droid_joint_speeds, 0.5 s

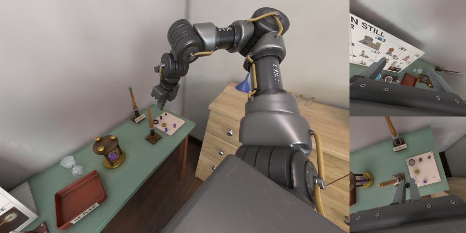R joints 138 49 -117 127 -72 9 -22, 494 -313 189, 39 5 -92, 13 -99 0, 12. L joints 155 -14 113 120 77 18 -164, 488 347 328, 59 -23 -78, 22 -88 43, 110. Torso joints 535. Base. Head -42 39. Camera 114 -57 493, 58 -52 -63, -67 -74 0

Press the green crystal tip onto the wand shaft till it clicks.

[0.13, -0.31, 0.13, -0.20, 0.00, 0.29, 0.06, 1.00, 0.00, 0.00, 0.00, -0.01, 0.00, 0.00, 0.01, 0.00, -0.002, 0.000, 0.000, 0.000, 0.00, 0.00]
